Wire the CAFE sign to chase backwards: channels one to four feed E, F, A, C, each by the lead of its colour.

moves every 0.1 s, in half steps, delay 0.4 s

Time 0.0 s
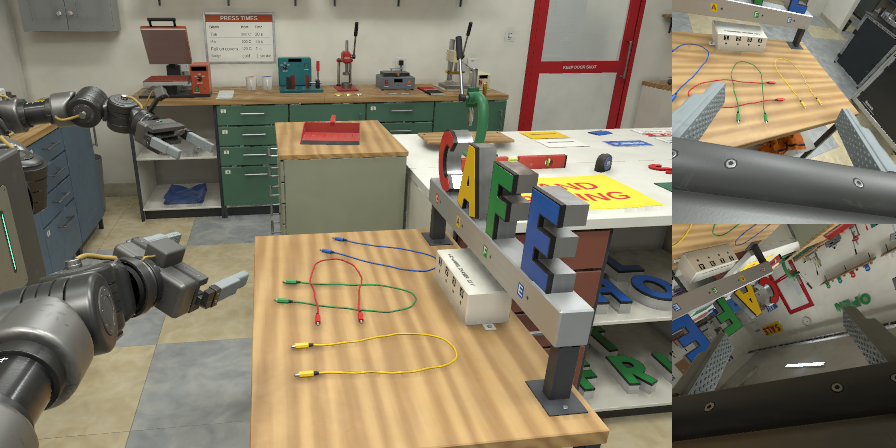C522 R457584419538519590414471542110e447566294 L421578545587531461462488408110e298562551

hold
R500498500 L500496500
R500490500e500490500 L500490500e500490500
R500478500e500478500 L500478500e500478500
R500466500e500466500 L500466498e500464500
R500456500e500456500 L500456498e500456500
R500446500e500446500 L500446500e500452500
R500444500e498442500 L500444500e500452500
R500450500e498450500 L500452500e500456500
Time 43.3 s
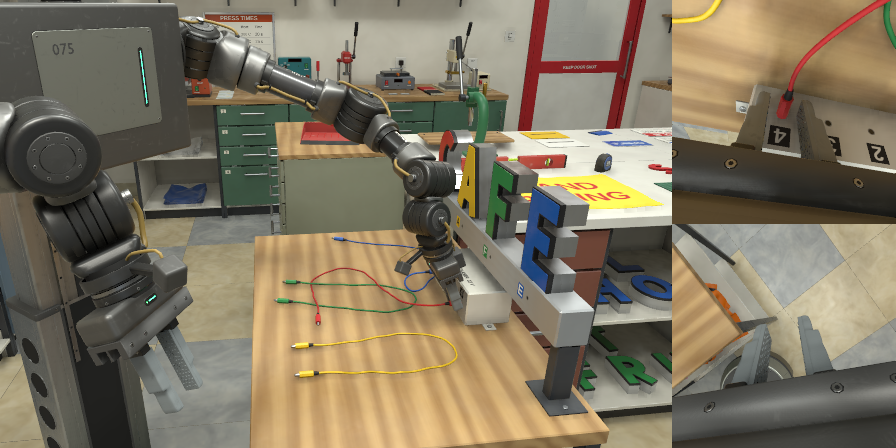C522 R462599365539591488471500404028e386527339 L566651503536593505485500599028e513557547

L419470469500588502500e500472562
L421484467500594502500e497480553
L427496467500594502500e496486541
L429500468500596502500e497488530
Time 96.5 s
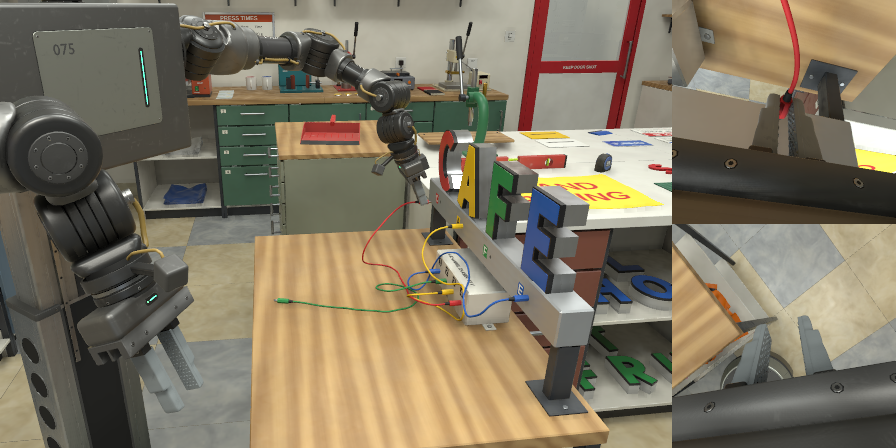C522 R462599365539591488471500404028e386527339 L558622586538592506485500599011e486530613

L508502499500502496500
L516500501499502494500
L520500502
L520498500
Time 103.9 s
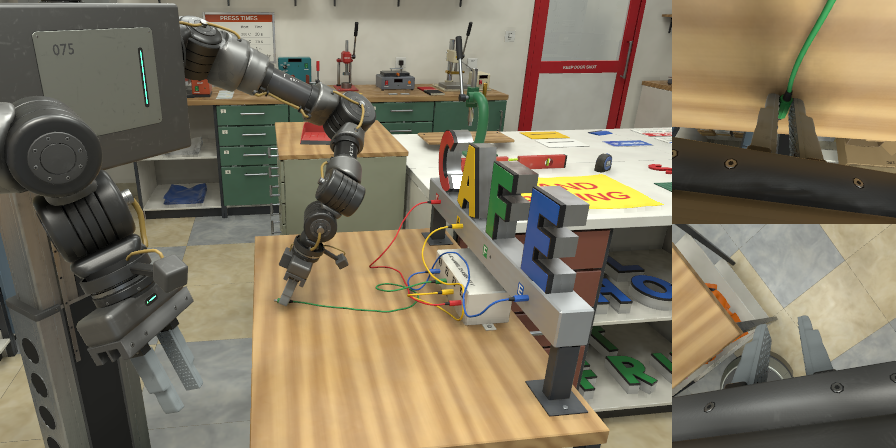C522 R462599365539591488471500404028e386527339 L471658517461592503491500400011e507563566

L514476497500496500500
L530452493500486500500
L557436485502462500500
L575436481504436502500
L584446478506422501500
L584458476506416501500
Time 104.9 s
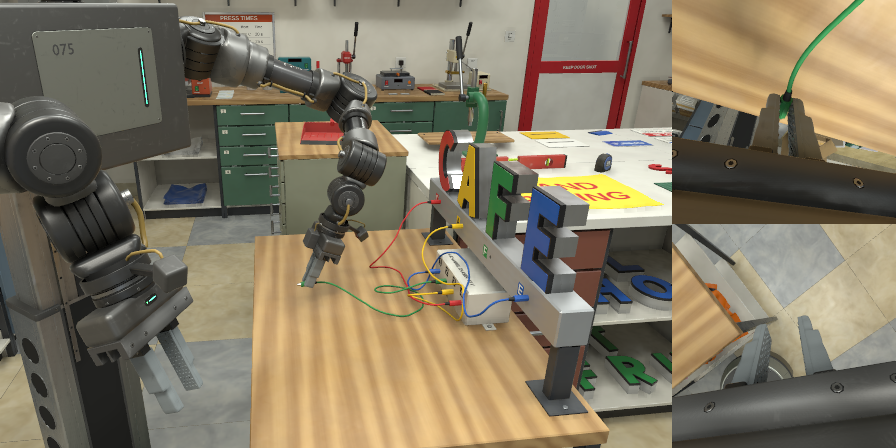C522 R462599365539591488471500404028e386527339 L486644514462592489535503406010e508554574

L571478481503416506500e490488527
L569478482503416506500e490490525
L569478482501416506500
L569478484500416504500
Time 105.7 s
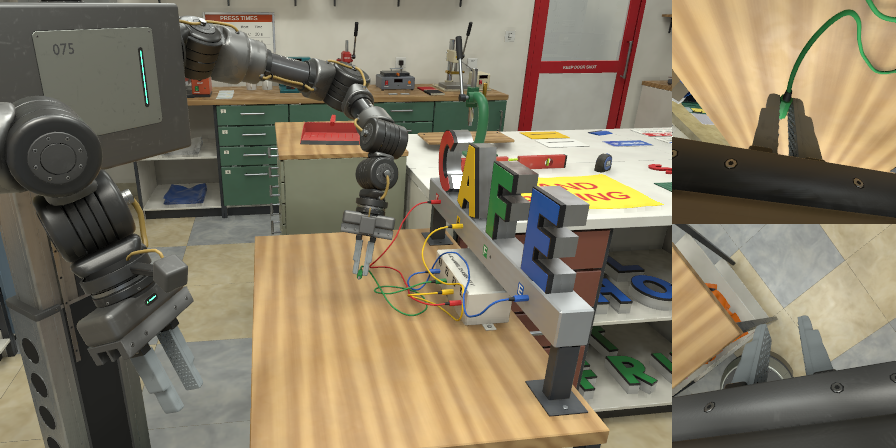C522 R462599365539591488471500404028e386527339 L515635507487591462599512493010e504548586

L573476487496416504500
L573476487496416504500e512500479
L577476487496416504500e517498468
L581476487494416503500
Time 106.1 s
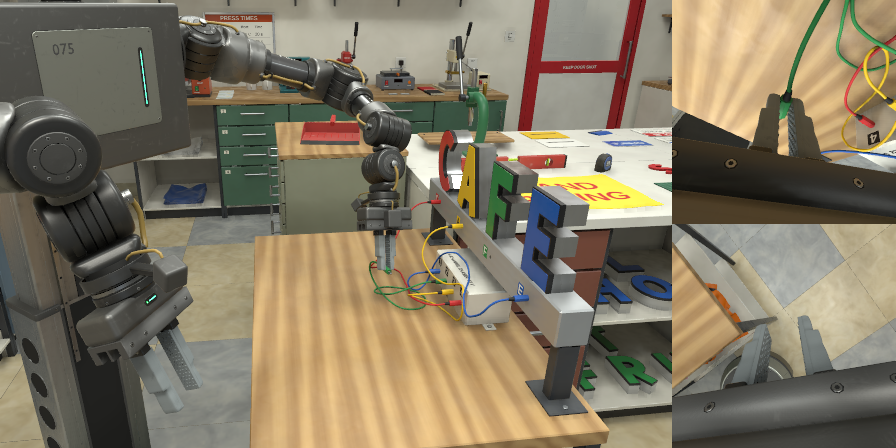C522 R462599365539591488471500404028e386527339 L529631505506591459587516547010e503548587

L587474488494416503500
L594478491494416501500
L598482493494424501500
L596490495496436500500
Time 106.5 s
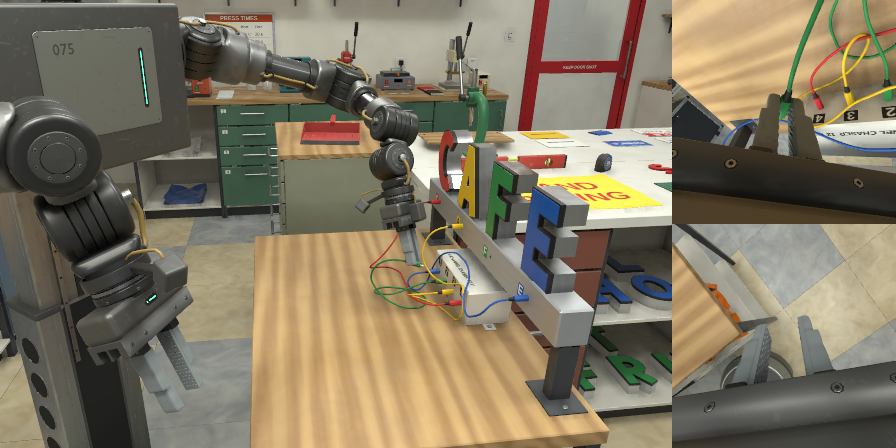C522 R462599365539591488471500404028e386527339 L544626503525590465548520586010e506548584

L580496499498460500500
L556504501
L528504503
L510502501
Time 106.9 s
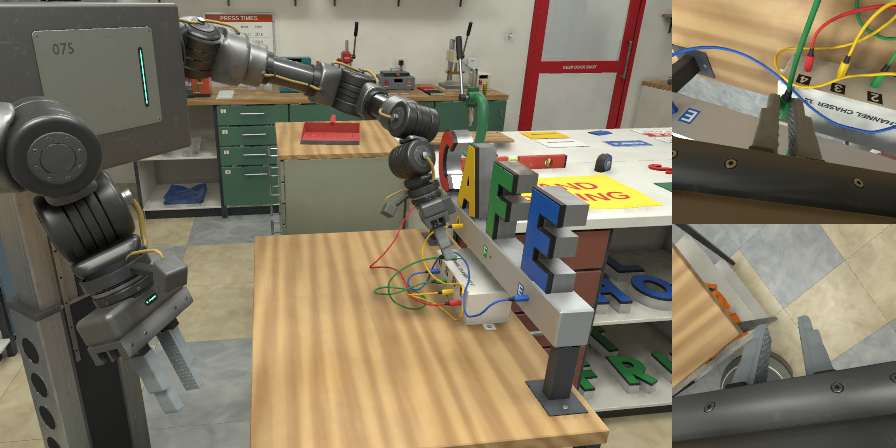C522 R462599365539591488471500404028e386527339 L562622502540589479497524597010e510549573

hold
hold
hold
hold
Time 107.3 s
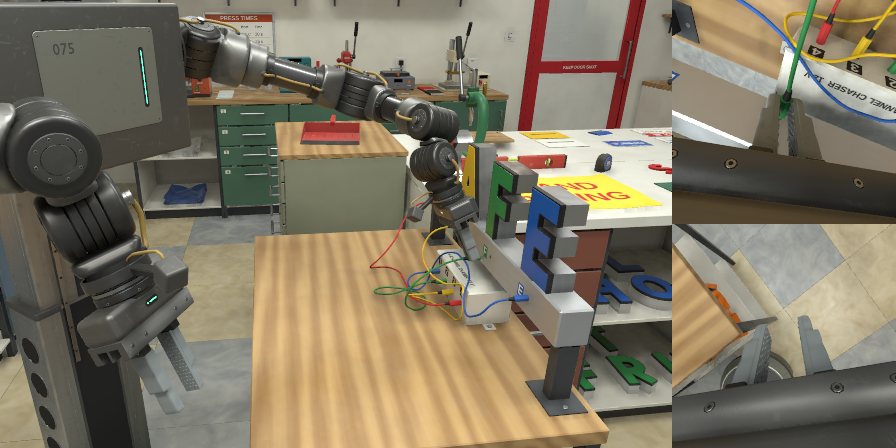C522 R462599365539591488471500404028e386527339 L572622502542589484485524596010e512550566

L508500501
L514498501500502500500
L518498502
L518500502
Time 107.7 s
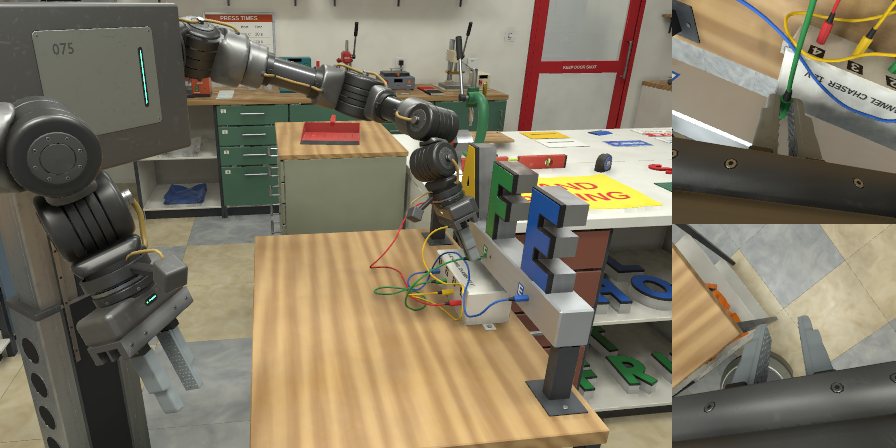C522 R462599365539591488471500404028e386527339 L572622502542589484486524596010e512550566

L520500502
L522500502
L526500504
L530500503
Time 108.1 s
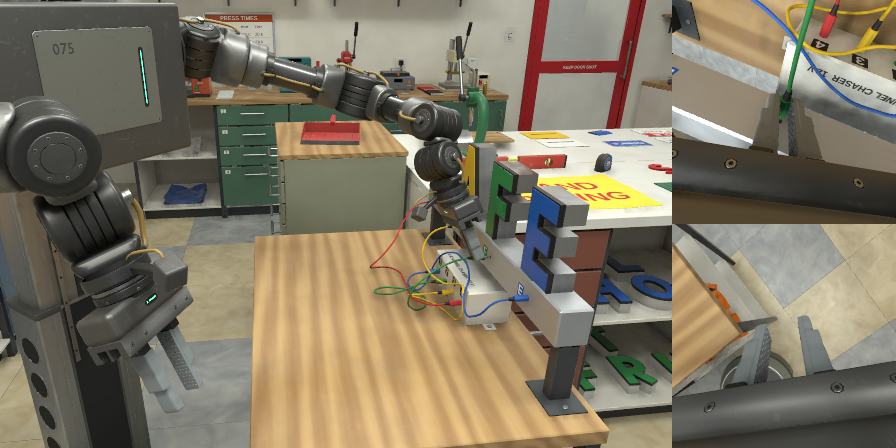C522 R462599365539591488471500404028e386527339 L575622502542589483486524596010e513550565

L528500501
L524500502
hold
hold
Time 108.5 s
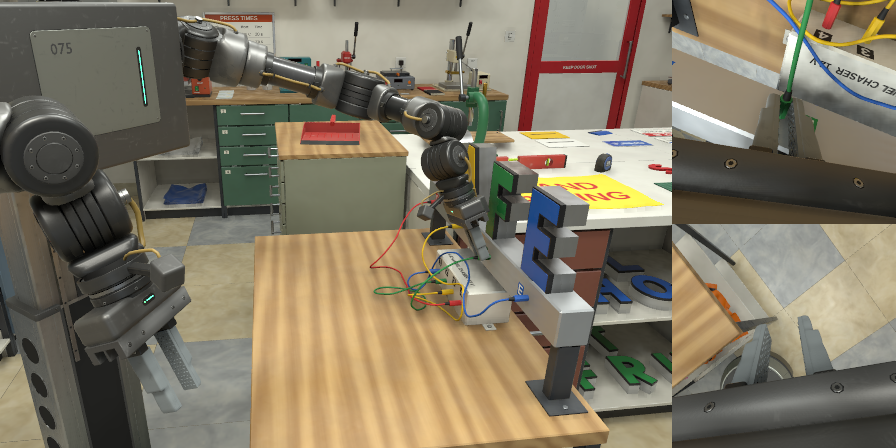C522 R461599365539591488471500404028e386527339 L578622503540590483487524596010e513549563

L514500501
L504500502e499494514
L500500500
L498500500
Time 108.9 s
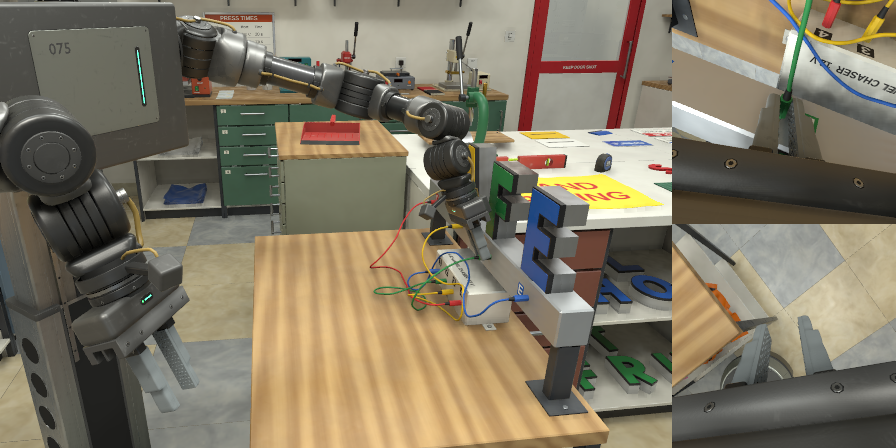C522 R461599365539591488471500404028e386527339 L578622503539590483486524596010e514549562

L498500498
hold
hold
hold
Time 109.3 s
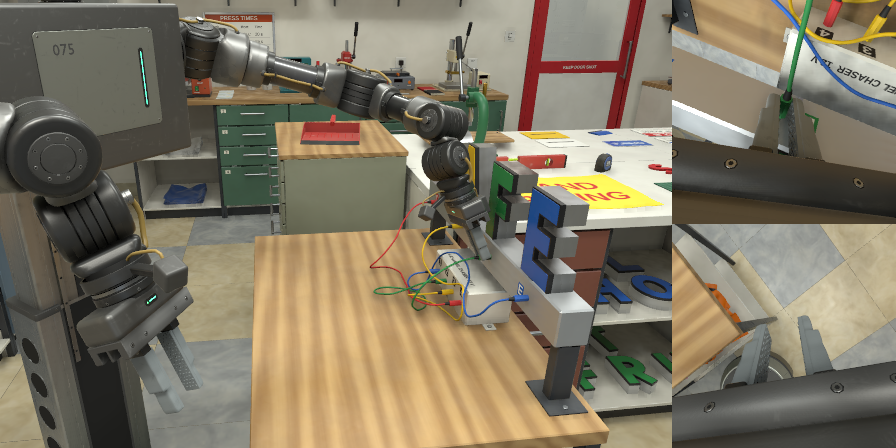C522 R462599365539591488471500404028e386527339 L578622503541590483486524596010e514548563

L500500500
L502500500500500500518
hold
hold
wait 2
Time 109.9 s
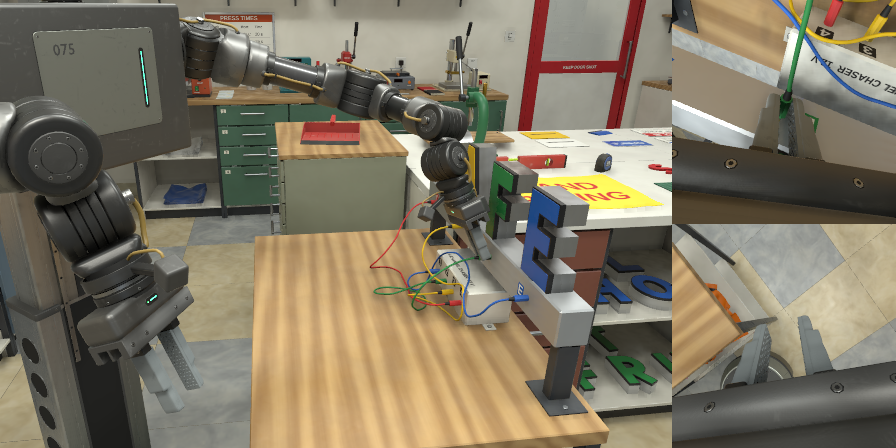C522 R462599365539591488471500404028e386527339 L578622503542589484486524596010e514548563

hold
hold
hold
L484480503500502500500
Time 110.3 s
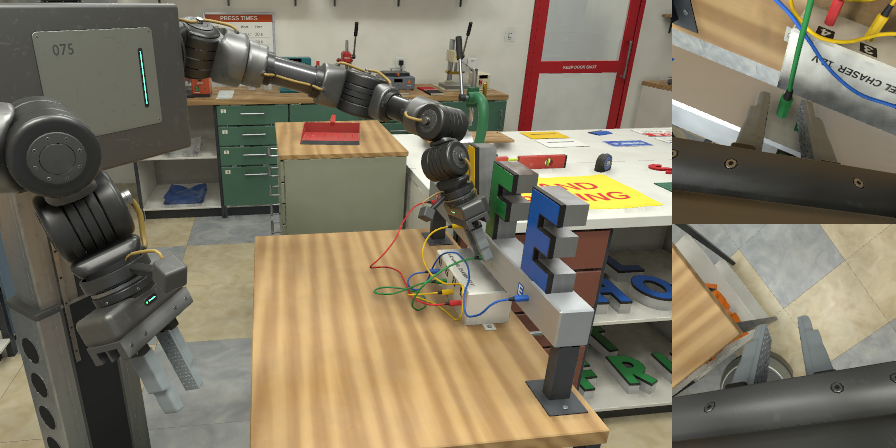C522 R462599365539591488471500404028e386527339 L578622503542589484486524596028e514548563

L466460503502506500540
L441440491506522499540
L419436475510542499540
L410444458514556499540
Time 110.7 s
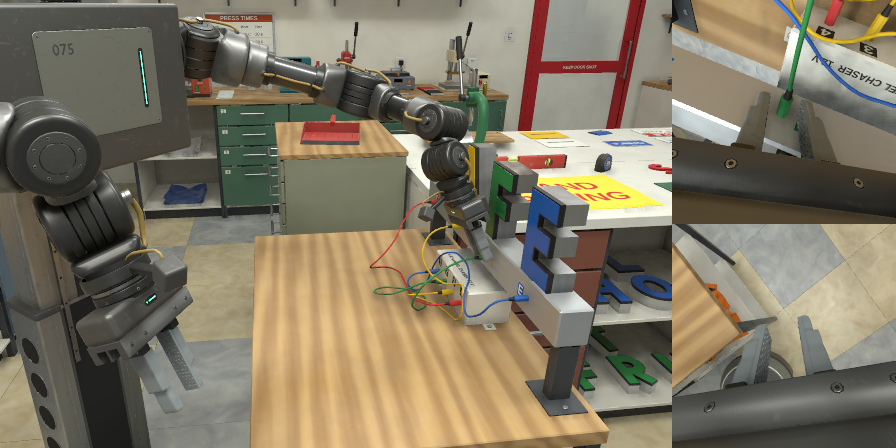C522 R462599365539591488471500404028e386527339 L578622503542589484486524596028e514548563

L409460450516562497540
L414470444518564494540
L416474441516566495535e512474477
L414472438513566493500e515456468
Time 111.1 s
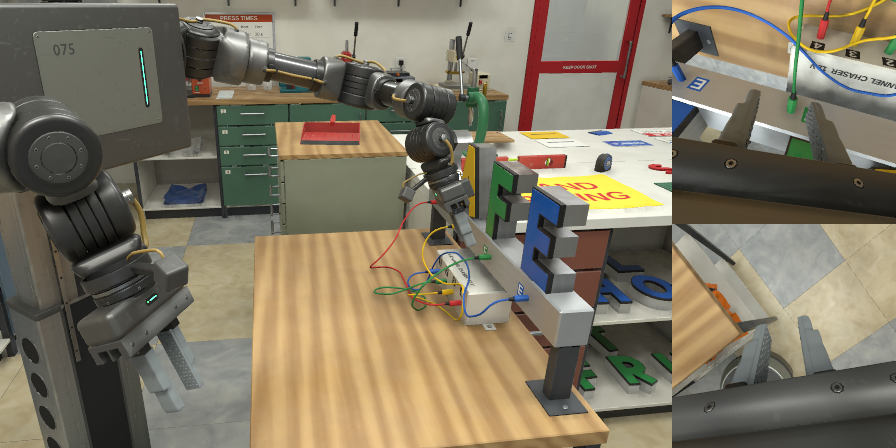C522 R462599365539591488471500404028e386527339 L566611500539590480504520598054e513544568

L410470440513562491500e517448464
L412472442509552491500e516446458
L419476447507540493500e514448451
L440480457504522498500e510456455
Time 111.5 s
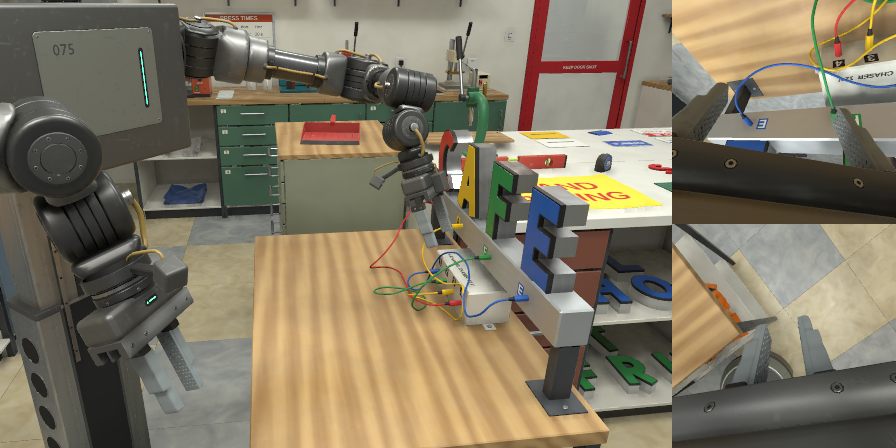C522 R462599365539591488471500404028e386527339 L550605488532591474546509589110e515541566

L457484470e507472465
L479494486e505486484
Le501494494
hold
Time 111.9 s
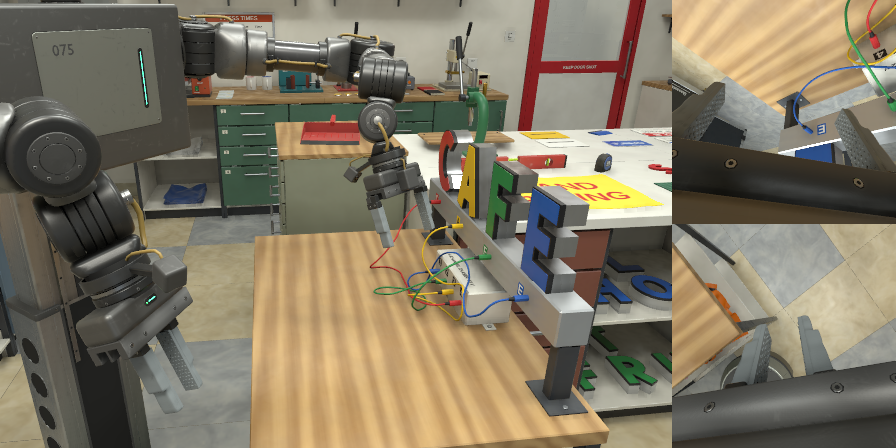C522 R462599365539591488471500404028e386527339 L534600477529591471572500569110e518531558

hold
hold
R500500500500500500540
R500500500500500500540
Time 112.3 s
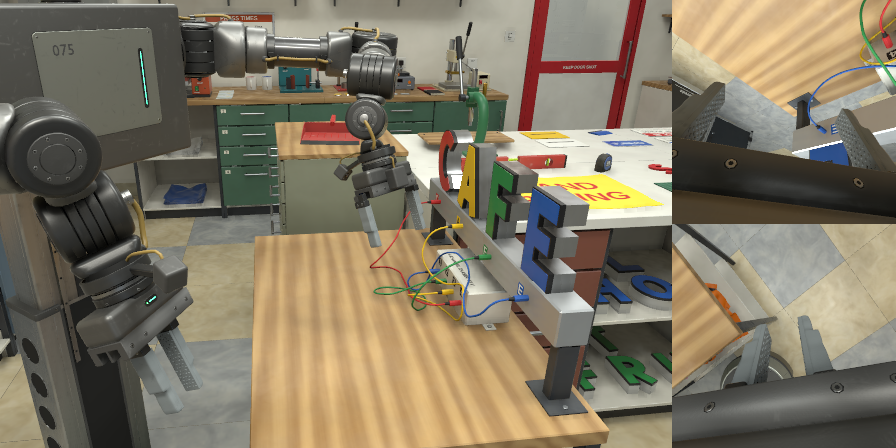C522 R462599365539591488471500404028e386527339 L530599474528591470573500568110e519527554

R500500500500500500540
R500500500500500500540
R498500500500500500540
R498500500500500500536
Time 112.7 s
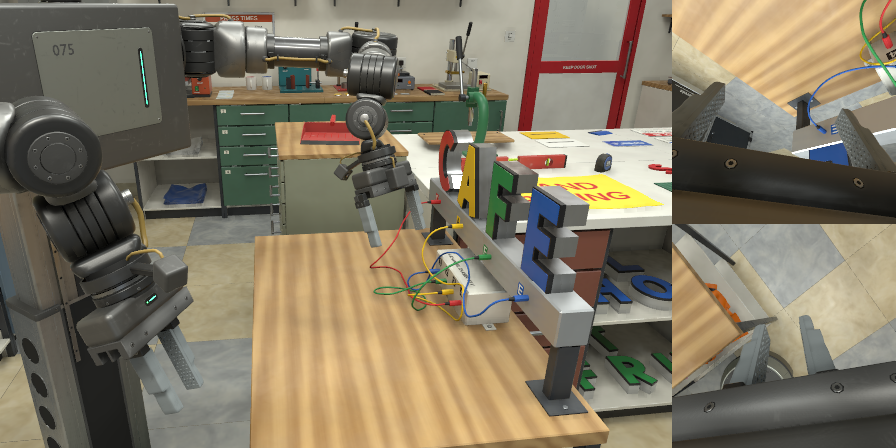C522 R462599365539591488471500404038e386527339 L530599474528591470573500568110e519527554

hold
hold
hold
hold
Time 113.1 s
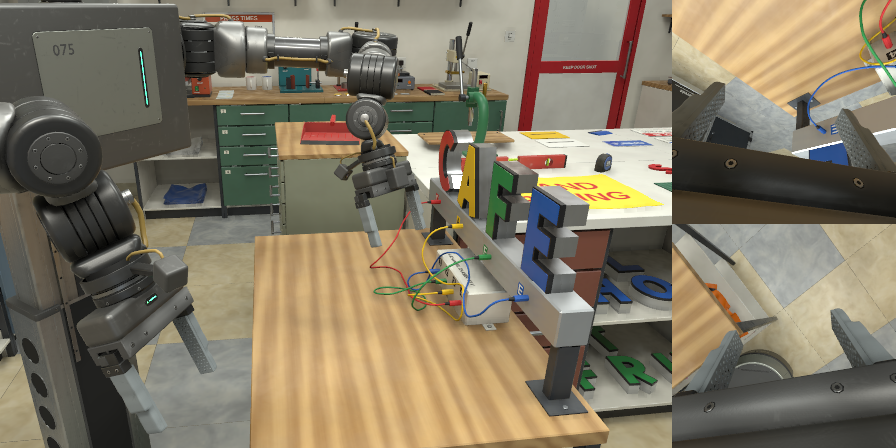C522 R462599365539591488471500404096e386527339 L530599474528591470573500568110e519527554

hold
hold
hold
hold
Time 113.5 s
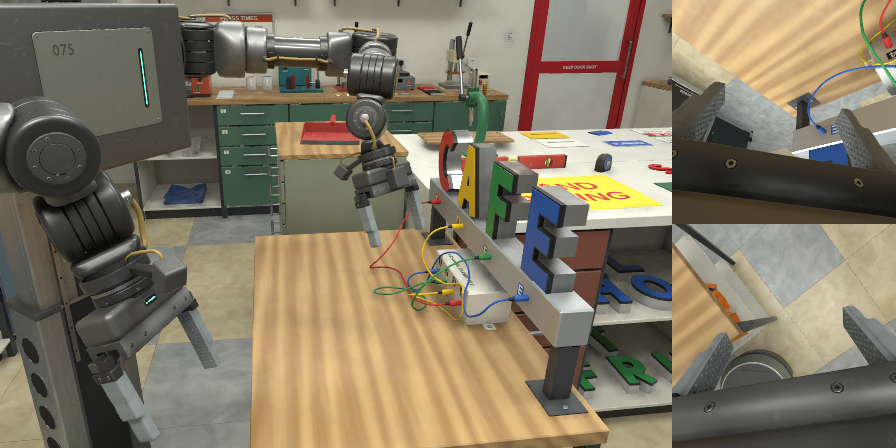C522 R462599365539591488471500404110e386527339 L530599474528591470573500568110e519527554

hold
hold
hold
hold
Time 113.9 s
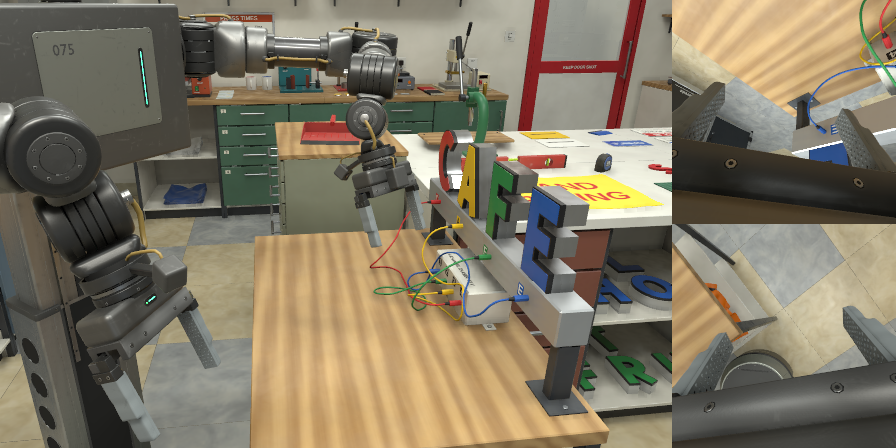C522 R462599365539591488471500404110e386527339 L530599474528591470573500568110e519527554

done
